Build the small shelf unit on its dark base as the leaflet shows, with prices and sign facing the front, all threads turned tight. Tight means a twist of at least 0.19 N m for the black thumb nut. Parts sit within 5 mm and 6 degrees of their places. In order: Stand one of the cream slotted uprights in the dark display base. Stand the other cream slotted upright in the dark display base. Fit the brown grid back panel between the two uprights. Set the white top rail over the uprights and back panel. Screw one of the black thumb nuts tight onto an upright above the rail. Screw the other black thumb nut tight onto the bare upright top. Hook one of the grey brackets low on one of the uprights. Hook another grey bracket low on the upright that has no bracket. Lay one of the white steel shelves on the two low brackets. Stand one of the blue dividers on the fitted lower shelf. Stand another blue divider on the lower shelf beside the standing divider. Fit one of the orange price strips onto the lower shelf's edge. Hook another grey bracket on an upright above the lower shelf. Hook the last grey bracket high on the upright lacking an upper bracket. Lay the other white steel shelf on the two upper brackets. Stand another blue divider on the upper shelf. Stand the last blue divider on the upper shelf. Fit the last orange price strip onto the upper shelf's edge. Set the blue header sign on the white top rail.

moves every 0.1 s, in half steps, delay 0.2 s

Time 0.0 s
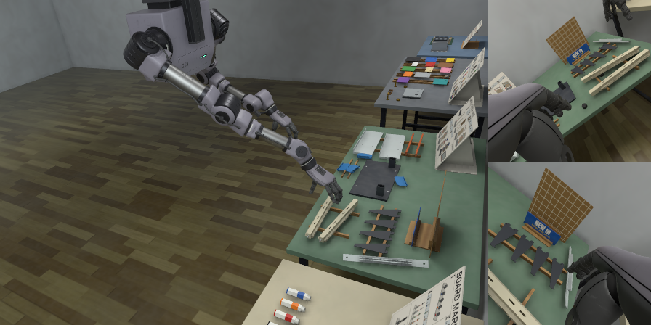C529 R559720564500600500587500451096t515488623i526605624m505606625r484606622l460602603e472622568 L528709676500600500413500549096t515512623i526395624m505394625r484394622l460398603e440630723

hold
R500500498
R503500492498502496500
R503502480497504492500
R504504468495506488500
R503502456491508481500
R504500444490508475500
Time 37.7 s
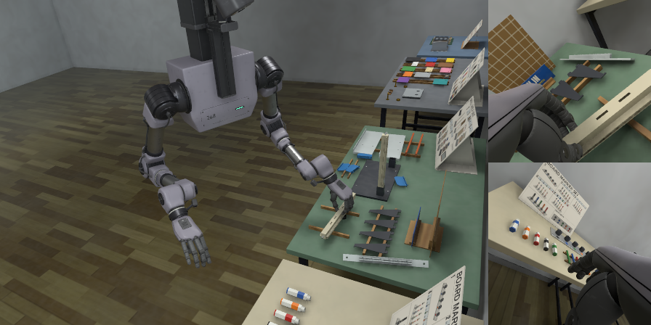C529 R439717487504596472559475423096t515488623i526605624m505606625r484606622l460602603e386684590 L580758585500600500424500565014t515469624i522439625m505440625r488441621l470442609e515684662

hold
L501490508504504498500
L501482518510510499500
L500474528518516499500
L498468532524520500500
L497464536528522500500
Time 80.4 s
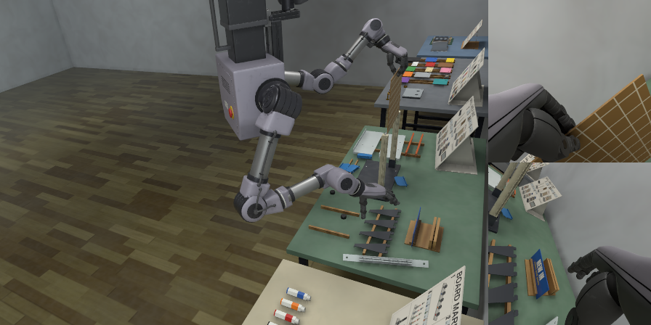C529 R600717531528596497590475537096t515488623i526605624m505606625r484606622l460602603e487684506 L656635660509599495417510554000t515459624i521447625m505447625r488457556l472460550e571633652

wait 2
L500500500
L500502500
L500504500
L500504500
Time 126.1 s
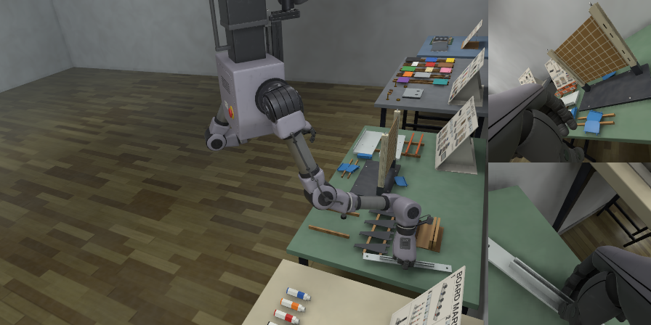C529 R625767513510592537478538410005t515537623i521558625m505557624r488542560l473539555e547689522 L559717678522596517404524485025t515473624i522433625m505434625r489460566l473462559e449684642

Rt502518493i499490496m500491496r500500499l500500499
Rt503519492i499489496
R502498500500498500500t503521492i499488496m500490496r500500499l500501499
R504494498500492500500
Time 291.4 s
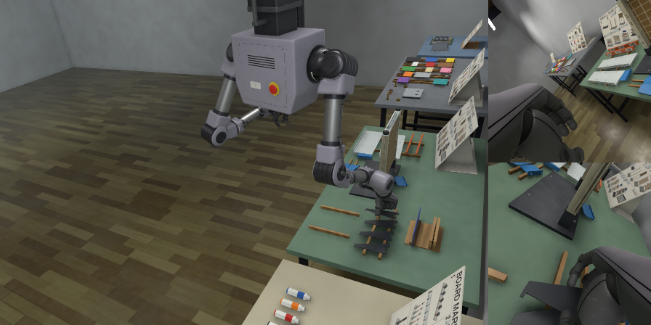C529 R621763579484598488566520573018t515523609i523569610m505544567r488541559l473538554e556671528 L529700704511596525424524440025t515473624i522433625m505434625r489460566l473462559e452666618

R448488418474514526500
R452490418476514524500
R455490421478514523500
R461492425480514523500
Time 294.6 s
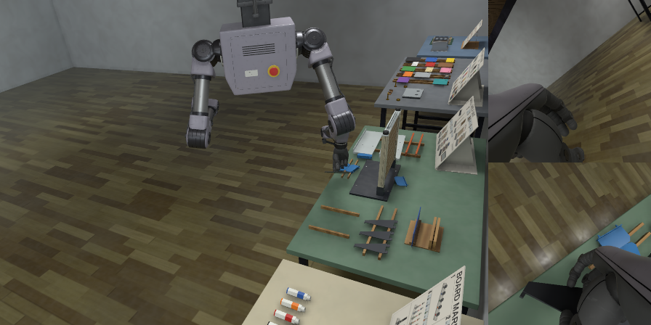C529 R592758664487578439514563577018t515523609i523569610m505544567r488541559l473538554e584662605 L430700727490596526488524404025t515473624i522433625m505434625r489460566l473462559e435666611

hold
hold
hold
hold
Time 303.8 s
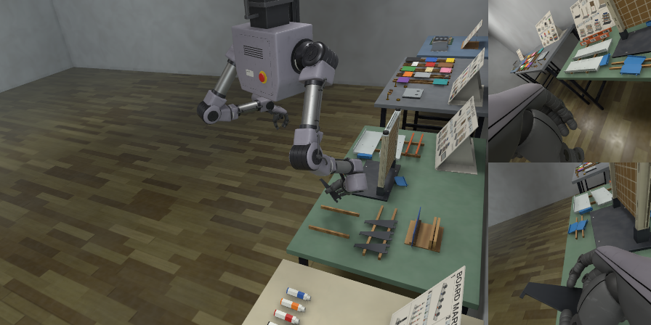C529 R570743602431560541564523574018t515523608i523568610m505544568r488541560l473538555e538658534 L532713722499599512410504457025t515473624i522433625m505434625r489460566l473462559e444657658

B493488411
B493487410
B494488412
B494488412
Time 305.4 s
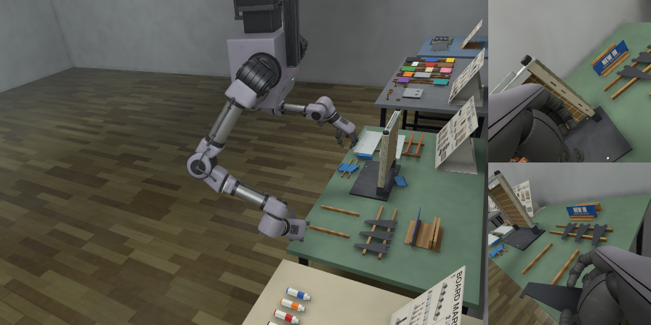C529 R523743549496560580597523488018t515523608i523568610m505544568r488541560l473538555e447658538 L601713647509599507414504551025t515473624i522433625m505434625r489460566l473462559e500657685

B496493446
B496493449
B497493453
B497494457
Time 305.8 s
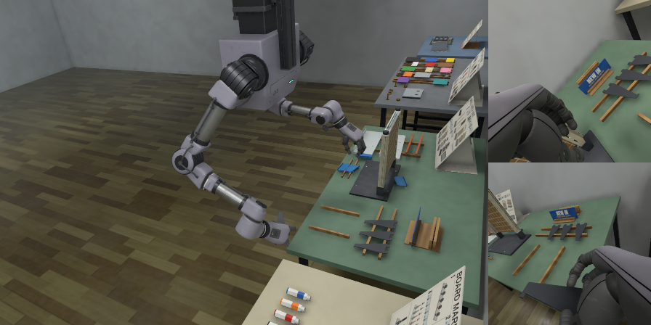C529 R511743545510560580593523472018t515523608i523568610m505544568r488541560l473538555e434658548 L604713629510599505424504565025t515473624i522433625m505434625r489460566l473462559e511657683

B497495461
B497495466
B498496471
B499496475
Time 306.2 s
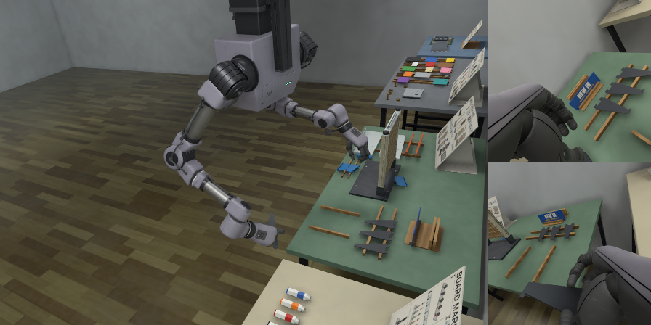C529 R502743544520560578589523460018t515523608i523568610m505544568r488541560l473538555e425658557 L605713615511599504432504574025t515473624i522433625m505434625r489460566l473462559e519657681

B499497480
B499498485
B499499490
hold
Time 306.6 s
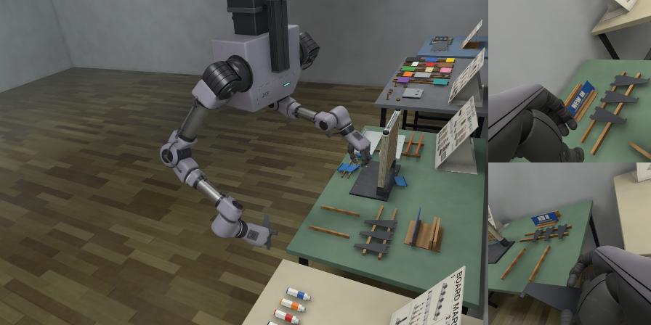C529 R496743544525560576586523454018t515523608i523568610m505544568r488541560l473538555e420658562 L604713607511599503438505578025t515473624i522433625m505434625r489460566l473462559e524657679

Ri500495497
hold
hold
R502500500 Lt500501500
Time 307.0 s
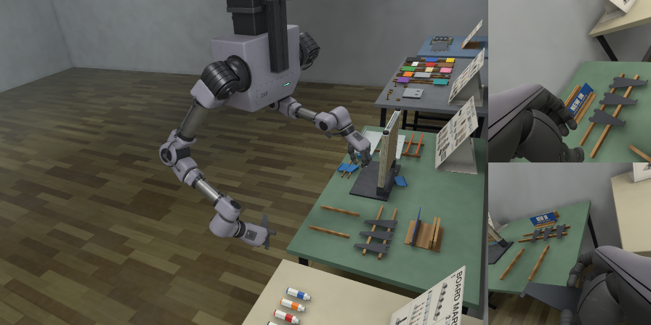C529 R495743544526560576585523453018t515523608i523568610m505544568r488541560l473538555e419658564 L604713606511599503439505579025t515473624i522433625m505434625r489460566l473462559e525657679

R516500505500500498500 L498502500502496506500t500497500i500502500m500502500
R535502512498502494500 L496504500501490512500t500495499m500502499
R557502522499504490500 L496506502501486518500t500500501i500501500m500501500
R572502527499504486500 L492510501502482522500t500501500
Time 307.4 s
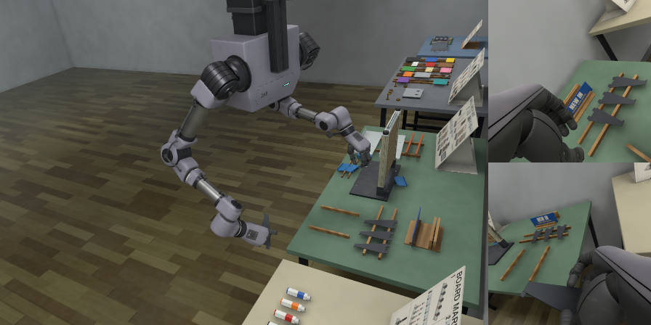C529 R498743545527559576586522453018t515523608i523568609m505544568r488541560l473538555e420659565 L603713606508600504437502578023t515472624i522434625m505435625r489460566l473462559e525658678

R584502532497502484500 L492510501504480526500t501492498i500504499m500504499r500500499l500500499
R592502530495502482500 L488512497504476530500t500499500i500501500m500501500r500500501l500500501
R592504532496504478500 L490512499504476530500t500497500i500501500m500501500r500499500l500501500
R588504530494504474500 L486514499504476530500t499504501i500499501m500498501r500500501l500500501
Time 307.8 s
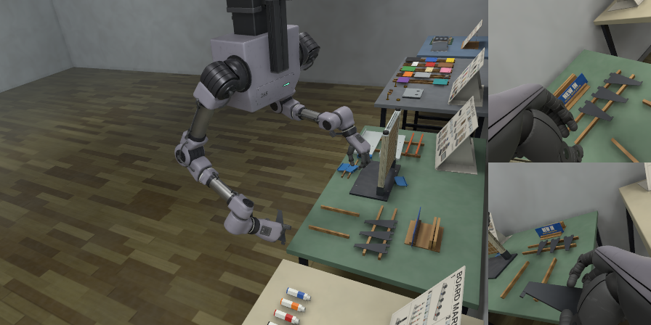C529 R514743550534557574586512451018t515523608i523568609m505544568r488541560l473538555e431664573 L601715607491599506428489568016t516468623i522437625m505437624r489460565l473462559e528660676

R576502525492504471500 L484514499502476530500
R567502519490506469500 L484514497502476530500i500499500
R555502510488506467500 L482514497504476532500
R544500501486506469500 L482514495504478530500
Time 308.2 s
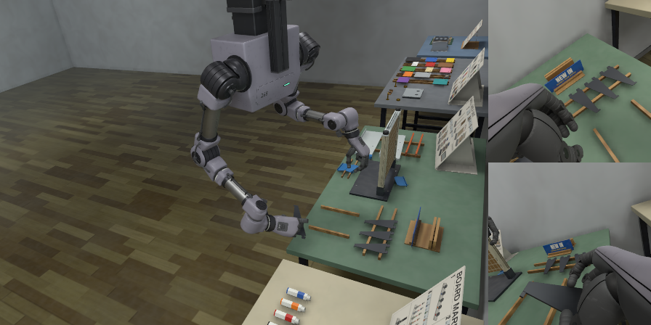C529 R532744556548553570585492448018t515523608i523568609m505544568r488541560l473538555e445668578 L597718606468595504421471554020t515470624i522436626m505436625r489460566l473462560e533663674

R534500494486506469500 L482514495504478530500
R531498490486506467500 L482514497506476530500
R527496486488506469500 L482512495506476528500
R523496484488504473500 L480512493506478528500
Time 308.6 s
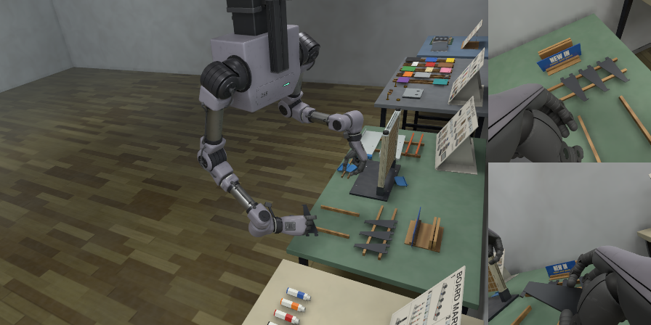C529 R542744556562546563578468447018t515523608i523568609m505544568r488541560l473538555e452672574 L592721605447585499422451539020t515471624i522435625m505436625r489460566l473462560e539665672

R517498487489504479500 L480512493506478530500
R515498491493504485500 L482512495506476530500
R506498496497502492500 L482512495506476530500
L480512495506478528500
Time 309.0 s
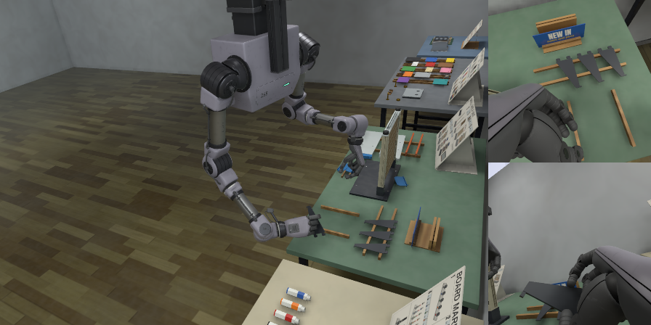C529 R547743553572539557569450447018t515523608i523568609m505544568r488541560l473538555e457674566 L588723604430571492429433523020t515471624i522435625m505436625r489460566l473462560e543667670

L478512492508478531500
L480512493508476531500
L480510493508476529500
R500500500 L480508495508476529500
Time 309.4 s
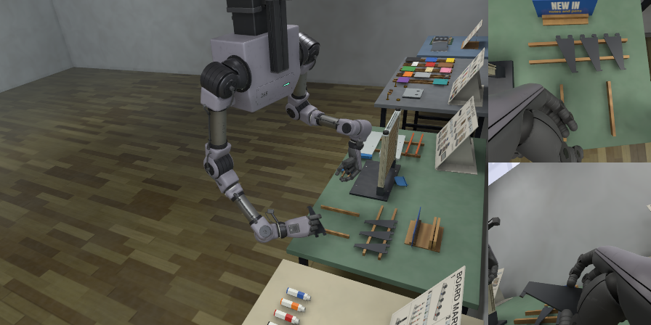C529 R548743553573538556567448448018t515523608i523568609m505544568r488541560l473538555e458675565 L583725602419555483443418508020t515471624i522435625m505436625r489460566l473462560e547667669

L478508492508478529500
L481508491508478531500
L481508491510478531500
L478508492510478529500
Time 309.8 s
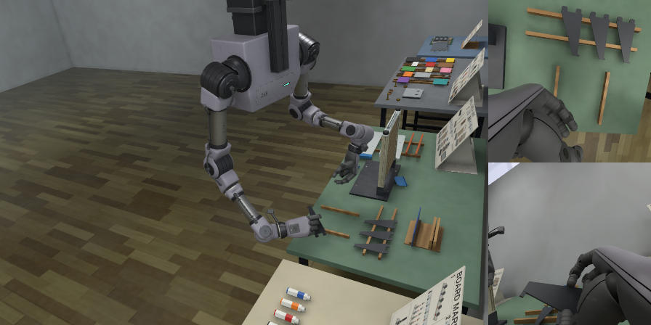C529 R548743553573538556567448448018t515523608i523568609m505544568r488541560l473538555e458675565 L578726600413539471461408495020t515471624i522435625m505436625r489460566l473462560e550668669

L479508490510478529500
L479508490510476529500
L479506490508478529500
L477506490510478531500
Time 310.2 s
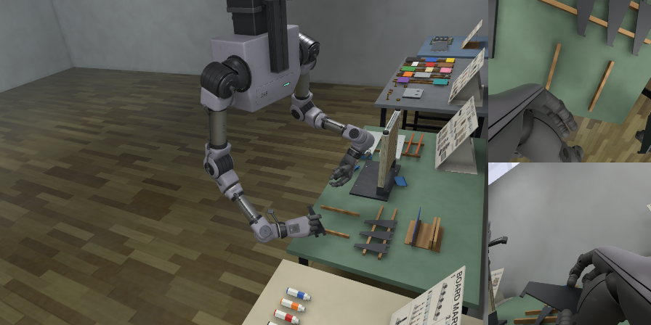C529 R548743553573538556567448448018t515523608i523568609m505544568r488541560l473538555e458675565 L573727597412522458484403483020t515471624i522435625m505436625r489460566l473462560e552668667

L477504490510478529500
L479504488510478529500
L477504490510478529500
L477504488510478531500
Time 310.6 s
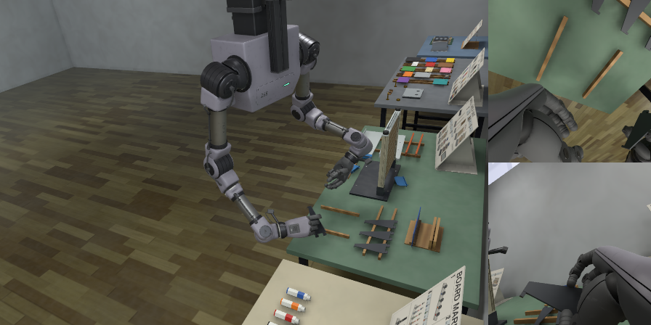C529 R548743553573538556567448448018t515523608i523568609m505544568r488541560l473538555e458675565 L569728595417507445509403475020t515471624i522435625m505436625r489460566l473462560e553669667

L477504488510478531500
L479502488508478529500
L479502488510478529500
L477504490510478529500
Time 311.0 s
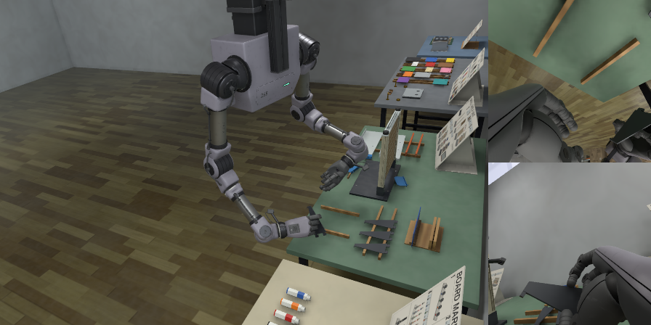C529 R548743553573538556567448448018t515523608i523568609m505544568r488541560l473538555e458675565 L564728592427493432534410472020t515471624i522435625m505436625r489460566l473462560e552669666

L477502488510478531500
L477502488510478531500
L477502486510478531500
L477502486510478531500
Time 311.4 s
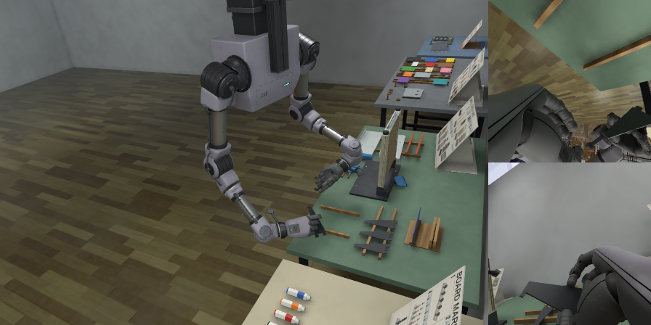C529 R548743553573538556567448448018t515523608i523568609m505544568r488541560l473538555e458675565 L560728589442484420557423473020t515471624i522435625m505436625r489460566l473462560e550669667

L477502488510478529500
L477502488510480529500
Rt500504498i500496499 L477502488510480531500
L479502486508480531500
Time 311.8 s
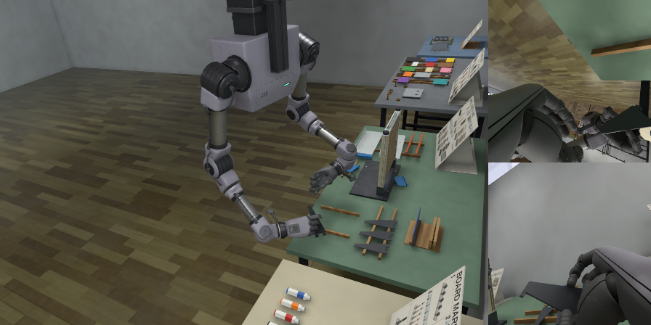C529 R548743553573538556567448448018t515523608i523568609m505544568r488541560l473538555e458675565 L556728586460480411577439479020t515471624i522435625m505436625r489460566l473462560e547669666

L479502488508480531500
L477502488510478531500
L477502488510478531500
L477504486510478531500
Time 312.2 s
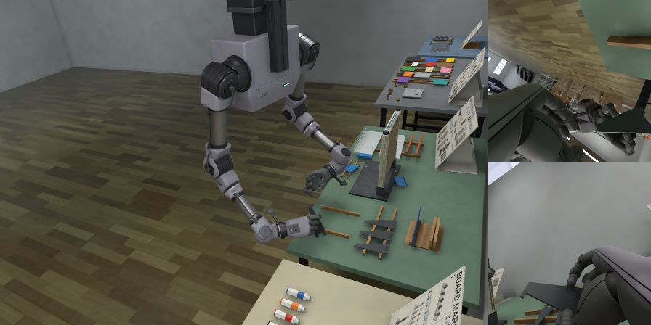C529 R548743553573538556567448448017t515524608i523568610m505544568r488541560l473538555e458675565 L552729583478479405591460488020t515471624i522435625m505436625r489460566l473462560e543669666

L479504488510480531500
L479502488510480531500
L479502488508480531500
L479502486508480531500
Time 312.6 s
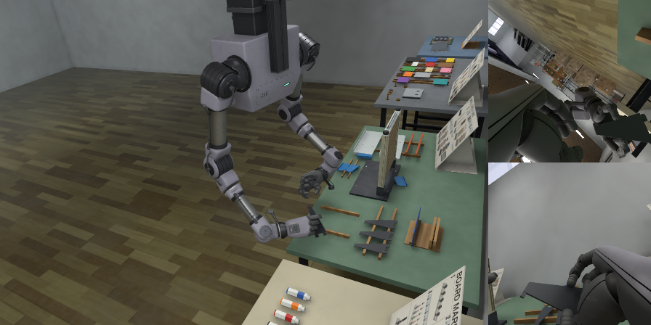C529 R548743553573538556567448448017t515524608i523568610m505544568r488541560l473538555e458675565 L548729580498484401598482501020t515471624i522435625m505436625r489460566l473462560e537668666

L481504487510480531500
L481504487510480531500
L481504487508478531500
L483502487508478531500
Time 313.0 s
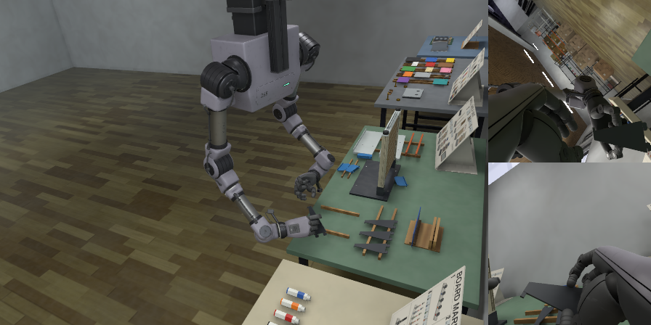C529 R548743553573538556567448448017t515524608i523568610m505544568r488541560l473538555e458675565 L544730577516492402599504516020t515471624i522435625m505436625r489460566l473462560e531667665

L485502487508480531500
L485504487510480531500
L487506487508480531500
L489504487508478531500
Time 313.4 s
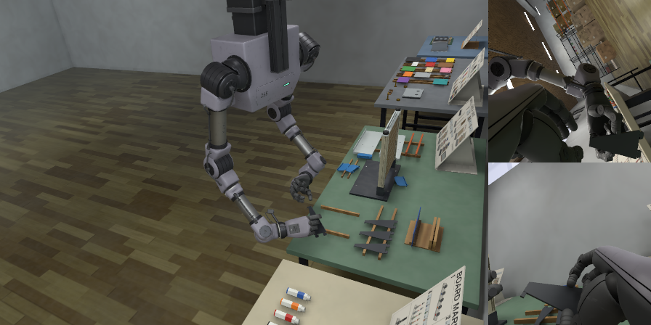C529 R548743553573538556567448448017t515524608i523568610m505544568r488541560l473538555e458675565 L541731575531504405592524531020t515471624i522435625m505436625r489460566l473462560e525665664

L489504487508480531500
L491504487506482526500
L495504490505486520500
L497502492503490514500
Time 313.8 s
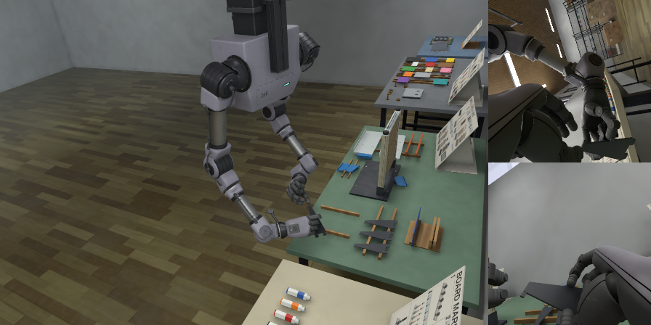C529 R548743553573538556567448448017t515524608i523568610m505544568r488541560l473538555e458675565 L539733572543518411579541546020t515471624i522435625m505436625r489460566l473462560e518664663

L498500496501494508500
hold
hold
hold
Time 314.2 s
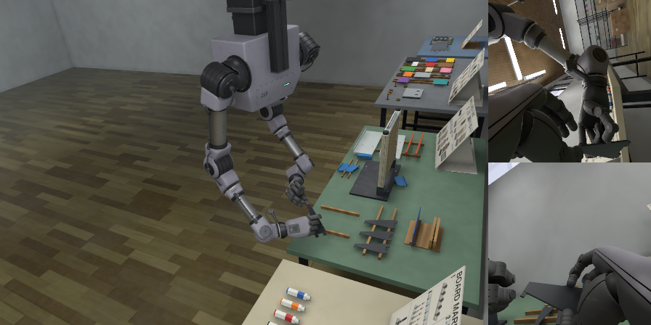C529 R548743553573538556567448448017t515524608i523568610m505544568r488541560l473538555e458675565 L539734571547524415571547552020t515471624i522435625m505436625r489460566l473462560e515663662

L504502494
L507502488
L511504483
L513504481500500502500
L514506479
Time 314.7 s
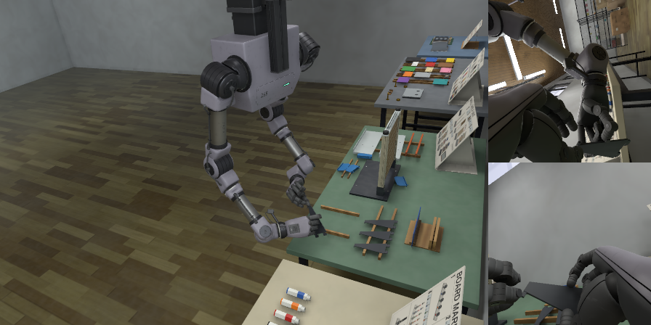C529 R548743553573538556567448448017t515524608i523568610m505544568r488541560l473538555e458675565 L540734569547523415571547552020t515471624i522435625m505436625r489460566l473462560e516663661

L514506479
L511506481
L509504483
L509504485
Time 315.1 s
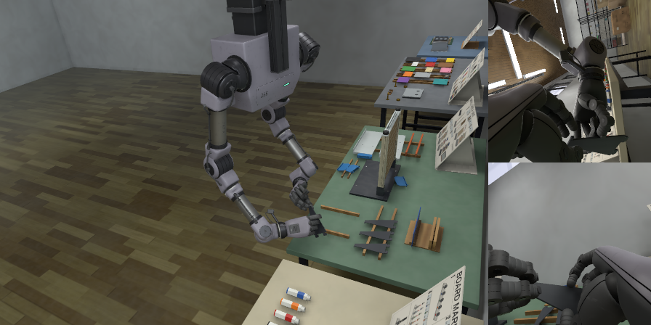C529 R548743553573538556567448448017t515524608i523568610m505544568r488541560l473538555e458675565 L543735565547524415571548552020t515471624i522435625m505436625r489460566l473462560e518665658

L507504486
L507504488
L505502492
L502500496
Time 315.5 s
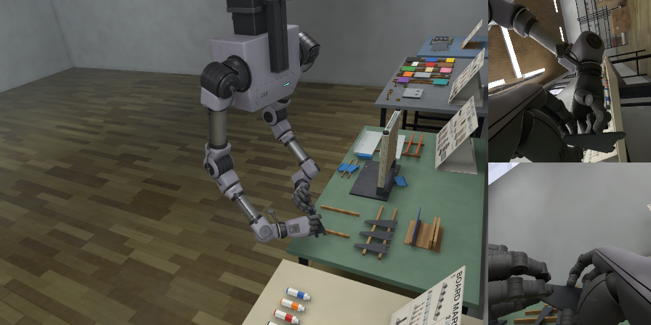C529 R548743553573538556567448448017t515524608i523568610m505544568r488541560l473538555e458675565 L544736562547524415571548552020t515471624i522435625m505436625r489460566l473462560e519667655

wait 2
Lt500499500i500501500m500502500
Lt500496500i500504500m500505500
hold
Lt500496500i500504500m500505500
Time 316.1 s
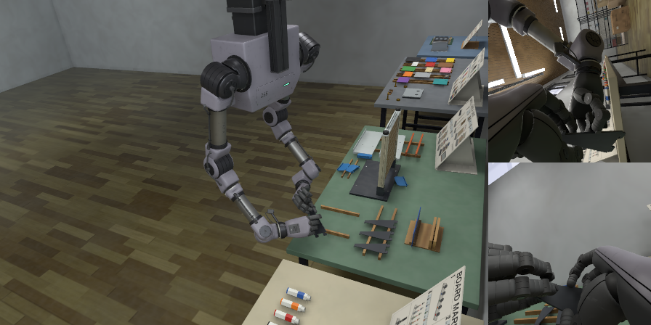C529 R548743553573538556567448448017t515524608i523568610m505544568r488541560l473538555e458675565 L545736561547524415571548552019t515470624i522436625m505437625r489460566l473462560e519667654

Lt500496500i500504500m500505500
Li500504500m500505500
Lt500496500i500505500m500505500
Lt500496500i500505500m500505500
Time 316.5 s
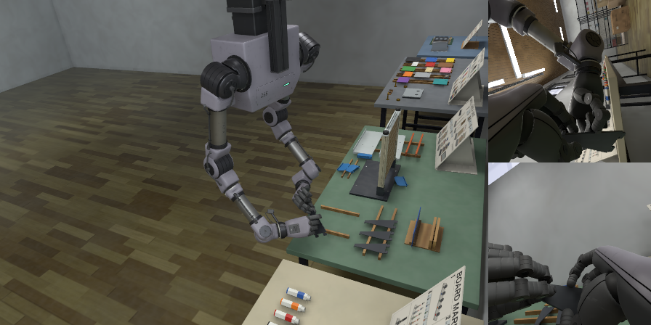C529 R548743553573538556567448448017t515524608i523568610m505544568r488541560l473538555e458675565 L545736561547524415571548552008t515465624i521441625m505444625r489460566l473462560e519667654

Lt500496500i500505500
Lt500498500i500505500m500500499
Lt501489496i500505497m500506496r500500498l500500499
Lt503478490i499510495m500512493r500500497l500500497
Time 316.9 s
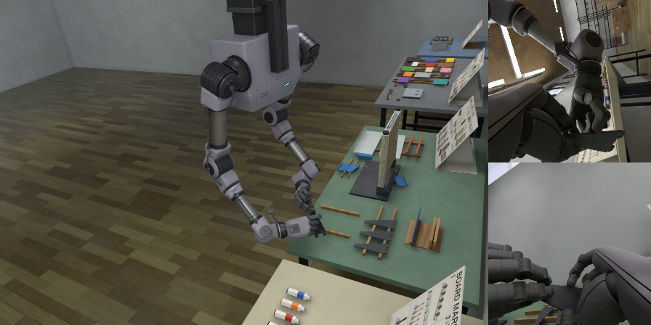C529 R548743553573538556567448448017t515524608i523568610m505544568r488541560l473538555e458675565 L545736561547524415571548552001t515462625i521446626m505447626r489460566l473462560e519667654

Lt504470484i499514492m500516491r500500497
Lt504472485r500500497l500500497
Lt504472486i499515493r500500497l500500498
Lr500500497l500500498
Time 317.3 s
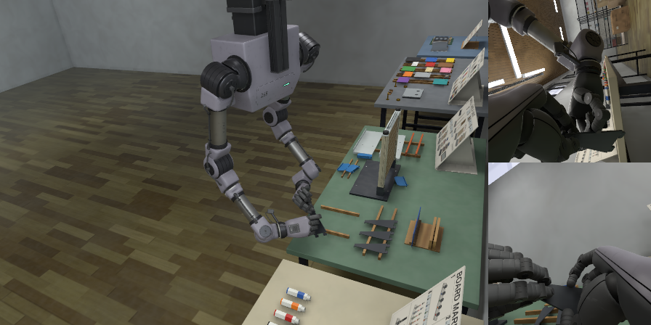C529 R548743553573538556567448448017t515524607i523568610m505544568r488541560l473538555e458675565 L545736561547524415571548552000t515460623i521447625m505448625r489460563l473462557e519667654

Lr500500497l500500498
Rt501503500i500495498
Rt501500500i500498498m500500501r500499501l500500501 Lr500499497l500499498
Rt501495501i501504499m500500504r500499504l500499503
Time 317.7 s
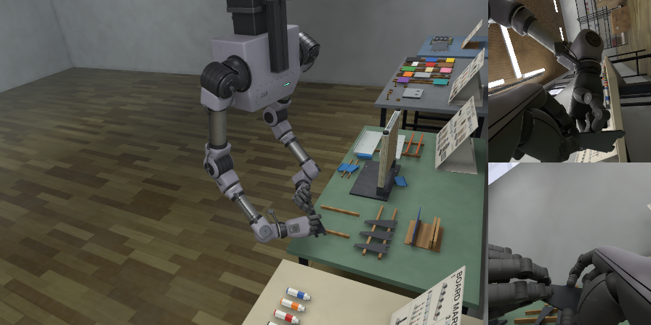C529 R548743553573538556567448448017t515524607i523568610m505544568r488541560l473538555e458675565 L545736561547524415571548552000t515460623i521447625m505448625r489460559l473462554e519667654

Rt501493502i501508500m500500505r500499505l500499504
Rt500493501i501508500m500500504 Lm500515492r500499499l500499498
Rr500500502l500500502
Rm500500501 L500500500498500500500
